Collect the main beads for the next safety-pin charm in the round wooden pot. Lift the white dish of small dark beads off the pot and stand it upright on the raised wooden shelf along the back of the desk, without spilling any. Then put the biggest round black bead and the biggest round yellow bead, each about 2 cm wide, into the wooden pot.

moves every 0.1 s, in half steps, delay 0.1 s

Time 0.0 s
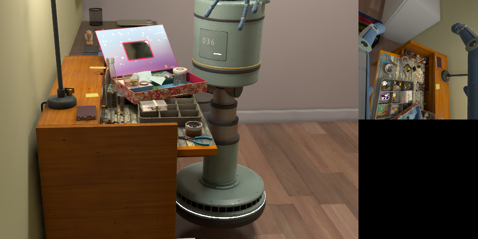C522 R538559632456564437416495554182t500400692i595469692m559581692r441581692l405469692e573465711

hold
R500502498500502498500t500506500i494502500m497495500r503495500l506502500
R498506496500504494500t500512500i489504500m493491500r507491500l511504500
R496512494499508488500t500511500i489504500m493491500r507491500l511504500
R493520491499512482500t500509500i490503500m494491500r506491500l510503500
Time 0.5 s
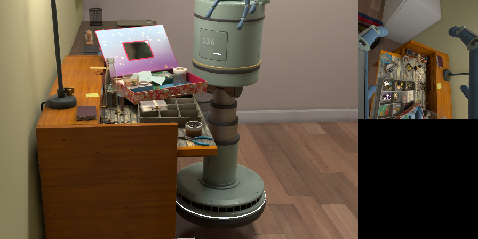C522 R538560631456565438417498556169t500409692i586472692m553574692r447574692l414472692e572465710

R489526487498516478500t500506500i490503500m494491500r506491500l510503500
R487532485498518474500t500505500i490503500m494491500r506491500l510503500
R487534485498520470500t500505500i490503500m494491500r506491500l510503500
R487536485497522468500t500507500i490503500m494491500r506491500l510503500
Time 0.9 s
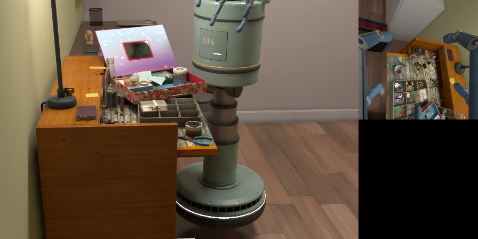C522 R536566629460571442426512566146t500418692i574476692m546563692r454563692l426476692e568466704

R485536485497522468500t500508500i489503500m493491500r506491500l511503500
R485534483498520470500t500509500i496501500m498497500r502497500l504501500
R487534483498520470500t500509500i496501500m497497500r503497500l504501500
R485534483497520468500t500509500i498501500l502501500e451512470
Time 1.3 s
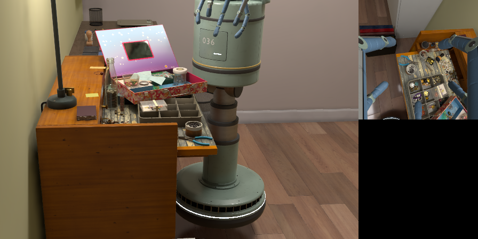C522 R534575626468579447442528576126t500428692i564479692m540554692r460555692l436479692e560468697

R485536485497520468500t500499500i494502500m496495500r504495500l506502500e452514472
R485536485498520470500t500504500i486505499m491488499r509488499l514505499e456516473
R485536485498520470500t500502500i500500499m500500499r500500499l500500499
R487536485497522468500t500507500i497501500m498498500r502498500l503501500
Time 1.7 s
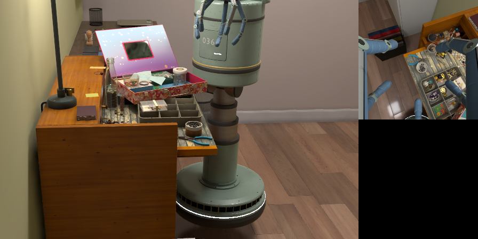C522 R531583623478584450462540583108t500433692i554482691m533546691r466546691l446482691e550471690

R485534483497522468500t500501499i508498500m505507500r495507500l492498500e468522472
R485532483498520470500e484526471
R487534483496520470500t500498500e482528471
R487538487497520468500r499501500e464530475
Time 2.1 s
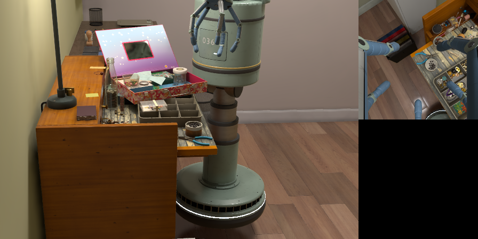C522 R529591620490587451486547587115t500436691i560480691m537552691r462552691l439480691e543476684

R484534481495520468500e444530478
R483536485498520470500e436532481
R485536487498522470500e432534483
R485536485497522468500e431536487
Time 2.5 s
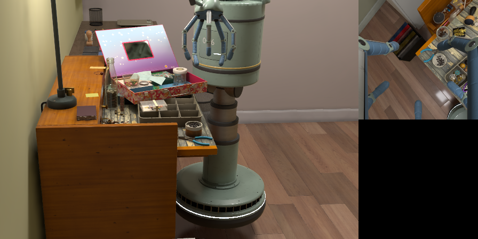C522 R526599617502587451510549587117t500435692i561480691m538552691r462552691l439480691e533483679

R485534483498520470500e433540489
R483538485498520470500e435544491
R483536485498522470500
R483536487497522468500
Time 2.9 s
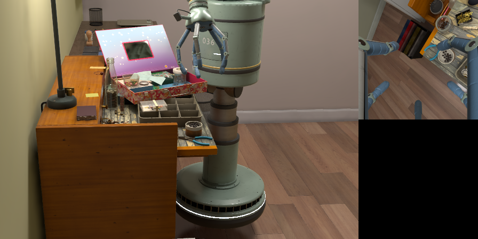C522 R524607613513585448535545582117t500435692i561480691m538552691r462552691l439480691e519492676

R483540487498522470500
R485536485496522470500
R485538485496522470500
R485538487496520470500
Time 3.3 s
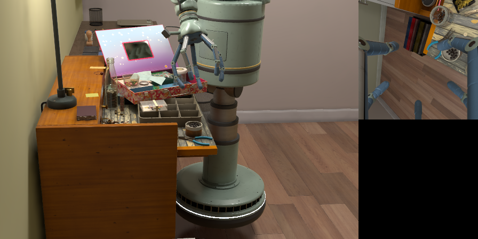C522 R522615610523580444557536574117t500435692i561480691m538552691r462552691l439480691e508502674

R487536489498518472500
R487532489498518476500
R489524491496514480500
R494518494497510486500
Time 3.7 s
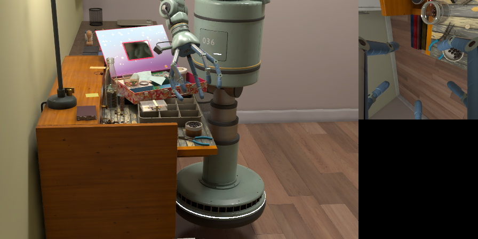C522 R519622607530574440572524565117t500435692i561480691m538552691r462552691l439480691e499513673

R496508496500506494500
R500502500500502498500
hold
hold
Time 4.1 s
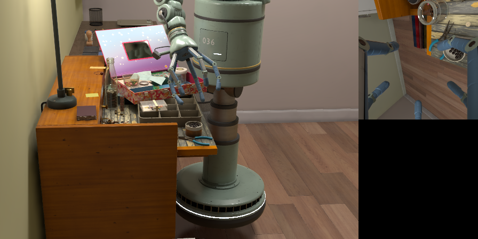C522 R519623607531572438575521563117t500435692i561480691m538552691r462552691l439480691e496517674

R500502500
R502510498
R502520496
R504536494
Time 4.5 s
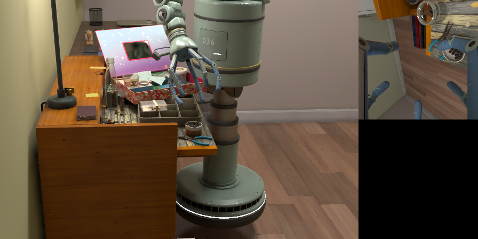C522 R519625606531572438575521563117t500435692i561480691m538552691r462552691l439480691e496518674

R503548492
R505556490
R503556488
R503550492
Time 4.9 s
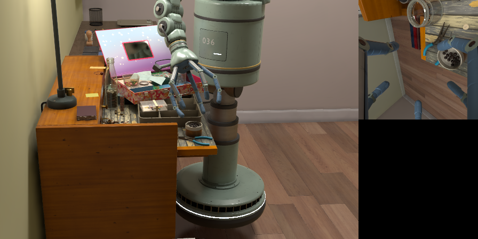C522 R520635604532572438575521563117t500435692i561480691m538552691r462552691l439480691e496527670

R504538494
R504528496
R500520498
R498510498
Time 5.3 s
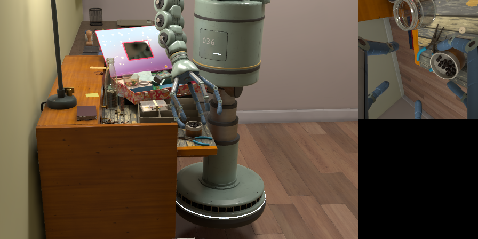C522 R521643603532572438575521563117t500435692i561480691m538552691r462552691l439480691e497535668

hold
hold
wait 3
Rt500507500i494502500m496495500r504495500l506502500
R500500500500502500500t500513500i489504500m493490500r507491500l511504500
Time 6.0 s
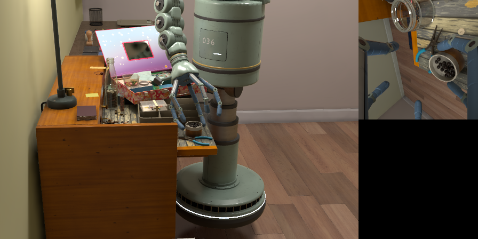C522 R520644603531572438575521563117t500435692i561480691m538552691r462552691l439480691e497537667

Rt500512500i488504500m493490500r507490500l512504500
Ri495502500m497496500r503496500l505502500
Rt500503500i500500501r503496500l504501500
Ri494502500m496495500r503496500l505502500
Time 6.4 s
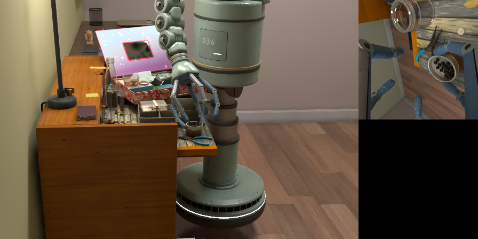C522 R520644603531572438576521562094t500448692i551483691m532544691r469543691l450484691e497537668

R500500500t500507499i486505499m491488499r508489499l513504499
Rt500512498i478507497m487482497r511485497l519506497
Rt500499500i498501500m499498500r498502500l497499500
hold
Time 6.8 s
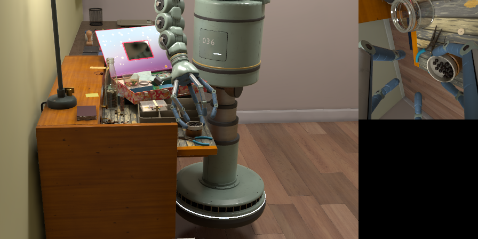C522 R520644603531572438576521562079t500455691i549484692m530542691r476533690l462488690e497537668

Rl487496502
Rm498497500
Ri497501499
Ri496501499m497496500
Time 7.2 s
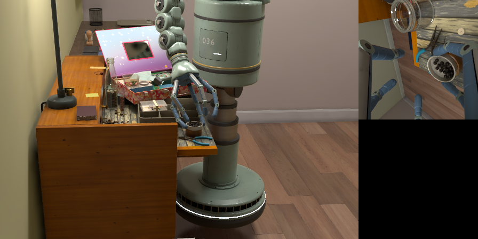C522 R520644603531572438576521562089t500450691i550484692m531543692r471540691l453485691e497537668

hold
Ri495502500
R500488500m497495500
R500476500
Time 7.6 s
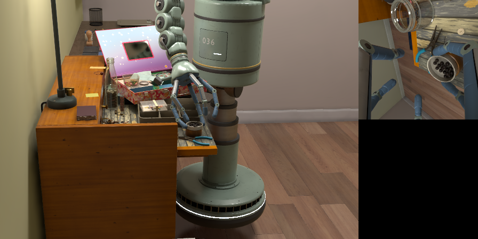C522 R520644603531572438576521562089t500450691i550484691m531543692r471540691l452485691e497537668

R500470500500498500500i494502499m496495499
R500474502
R500484502m496494499
Ri493502499
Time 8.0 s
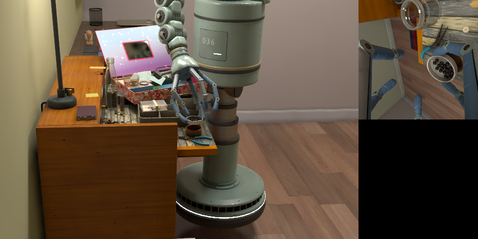C522 R520638603531572438575522562089t500450691i550484691m531542692r471540691l452485691e497531668

Ri493502500
Rm495493499
hold
Ri492502499
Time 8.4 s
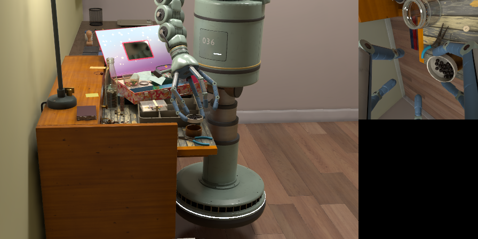C522 R520638603531572438575521563089t500450691i549484692m531542691r471540691l452485691e497531668

hold
hold
Ri492503499m495493499
Rm494492499
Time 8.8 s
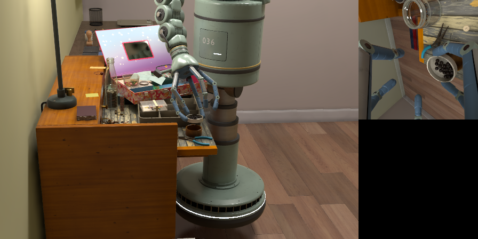C522 R520638603531572438575521563089t500450691i549484691m530542691r471540691l452485691e497531668

Ri491503499
hold
hold
hold
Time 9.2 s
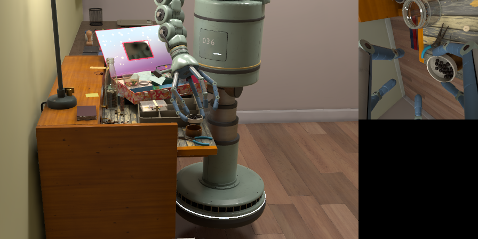C522 R520638603531572438575521563089t500450691i549484691m530542691r471540691l452485691e497531668

Ri490503499
Rm494491499
hold
Ri490503499
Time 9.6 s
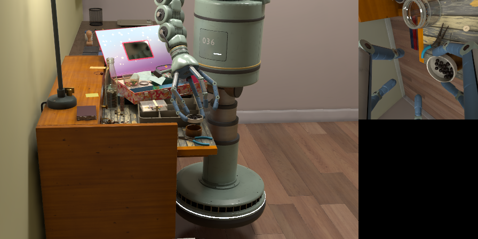C522 R520638603531572438575521563089t500450691i549484691m530542691r471540691l452485691e497531668

hold
Ri489503499m493491499
hold
hold
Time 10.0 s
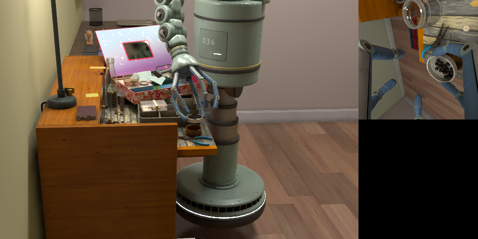C522 R520638603531572438575521563089t500450691i549484692m530542691r471540691l452485691e497531668

Rm493490499
Ri489504499
hold
hold
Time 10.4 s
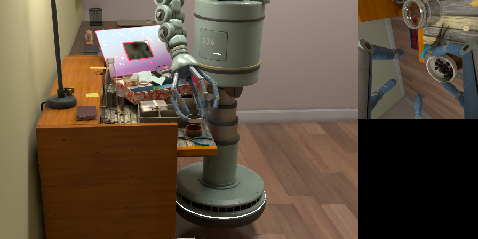C522 R520638603531572438575521563089t500450691i549484692m530542691r471540691l452485691e497531668

Ri488504499m492490499
hold
hold
Rm492489499
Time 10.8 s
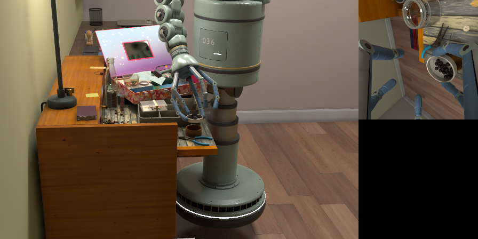C522 R520638603531572438575521563088t500450691i549484692m530542692r471540691l452485691e497531668

hold
Ri488504498
hold
Ri487504498
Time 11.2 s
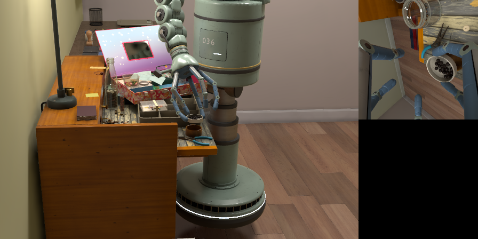C522 R520638603531572438575521563088t500450691i549484692m530541692r471540691l452485691e497531668

hold
hold
Rm492488498
hold
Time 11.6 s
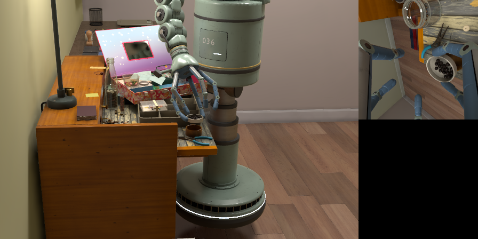C522 R520638603531572438575521563088t500450691i548484692m530541692r471540691l452485691e497531668

hold
Ri487504498
hold
Rm491488498
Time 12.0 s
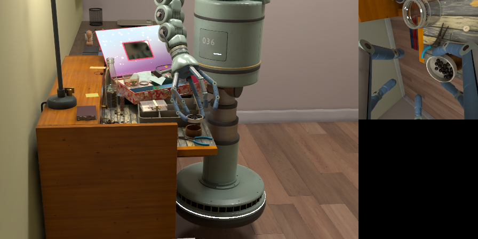C522 R520638603531572438575521563088t500450691i549484692m530541692r471540691l452485691e497531668

hold
hold
Ri486504498
hold
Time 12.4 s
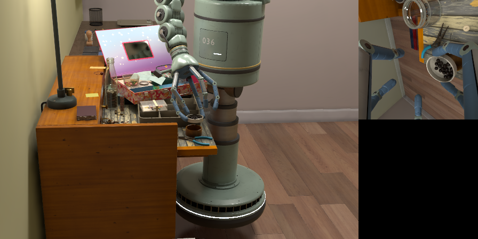C522 R520638603531572438575521563088t500450691i548484692m530541692r471540691l452485691e497531668

hold
Rm491487497
hold
hold
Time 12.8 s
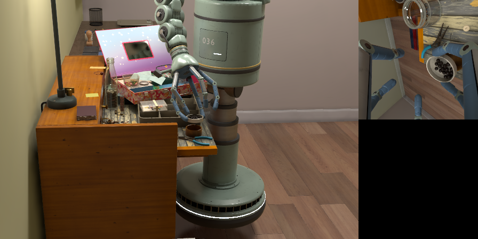C522 R520638603531572438575521563088t500450691i548484692m530541692r471540691l452485691e497531668

hold
hold
Ri486505497
hold
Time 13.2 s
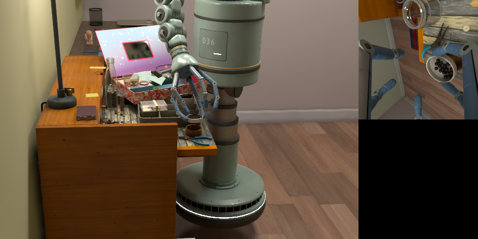C522 R520638603531572438575521563088t500450691i549484692m530541691r471540691l452485691e497531668

hold
Ri485505498
hold
hold
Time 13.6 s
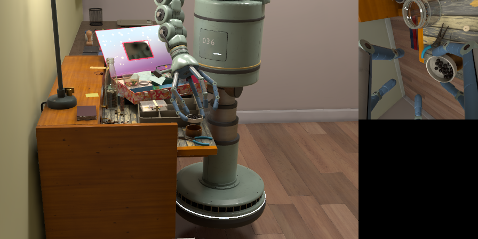C522 R520638603531572438575521563088t500450691i549484691m530541691r471540691l452485691e497531668

Rm491487498
hold
hold
Ri484505498
